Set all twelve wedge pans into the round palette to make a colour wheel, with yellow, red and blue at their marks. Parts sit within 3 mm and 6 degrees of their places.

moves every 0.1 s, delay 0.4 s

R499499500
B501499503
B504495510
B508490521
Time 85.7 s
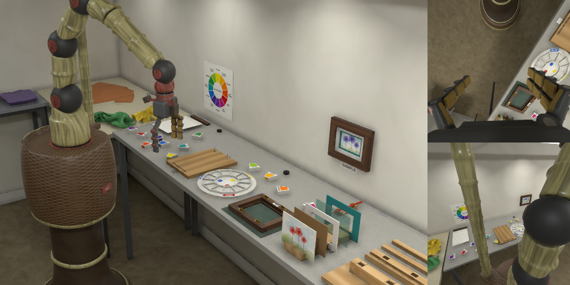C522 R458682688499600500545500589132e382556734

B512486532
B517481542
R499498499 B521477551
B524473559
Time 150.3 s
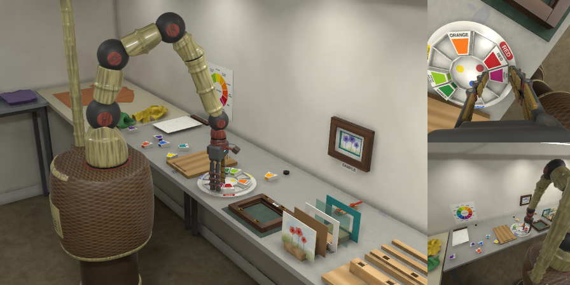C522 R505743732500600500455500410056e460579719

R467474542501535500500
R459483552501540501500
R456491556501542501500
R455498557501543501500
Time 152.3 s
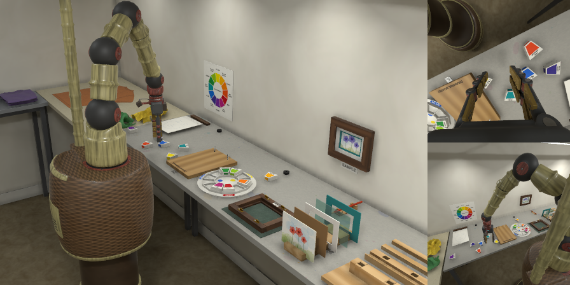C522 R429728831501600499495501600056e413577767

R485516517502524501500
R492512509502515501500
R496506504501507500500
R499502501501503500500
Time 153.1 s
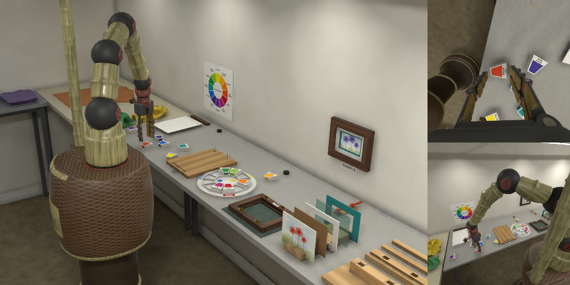C522 R415738850500600500559500580056e407588781

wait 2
R499505498500499500500
R499511497
R499516497
R499514498500500500490
R499510498
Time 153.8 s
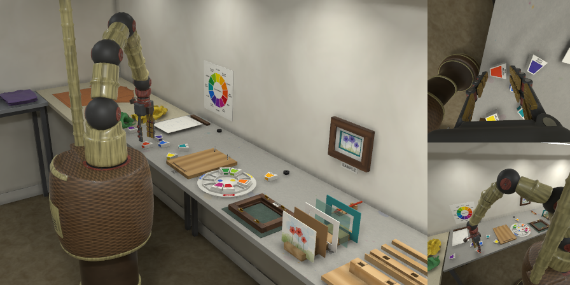C522 R415738850500600500559500580056e407589781

R500504499
hold
hold
R499498499500500500492
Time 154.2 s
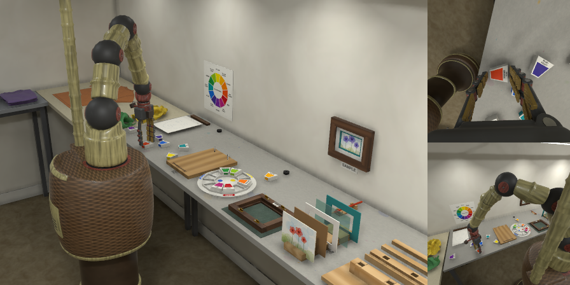C522 R414745849500600500559500581056e407593784

hold
hold
hold
hold
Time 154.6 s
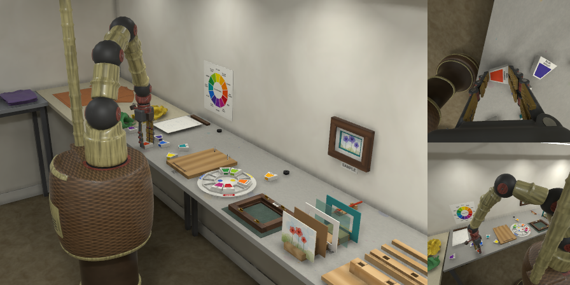C522 R415745849500600500559500581047e408593784

R500498498501500500504
hold
R500498499500500500500
hold
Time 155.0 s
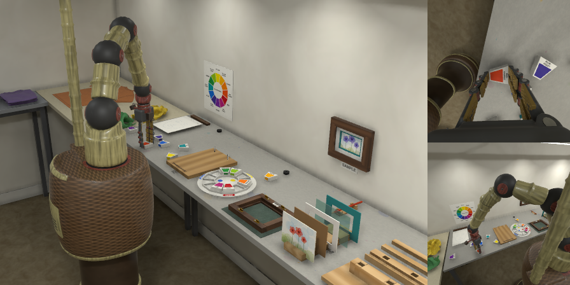C522 R414746849500600500559500581047e407593784

hold
hold
hold
R499492498
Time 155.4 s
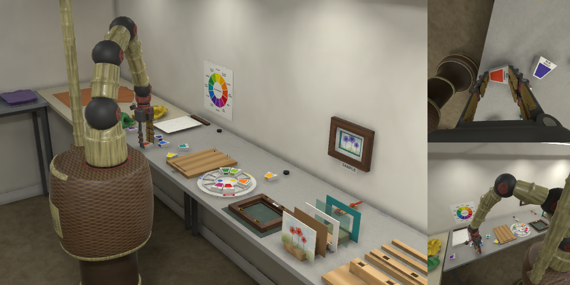C522 R415745849500600500559500581047e408593784

R500485498
R502473496500501500500
R506465491500504500500
R515463482500510500500
R525469472500515500500
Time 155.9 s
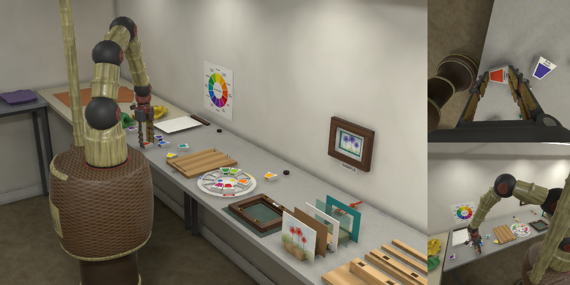C522 R415744849500600500559500581047e407591783

R536480461500518500500
R543490454499520500500
R546497451499521500500
R546499451499522499500
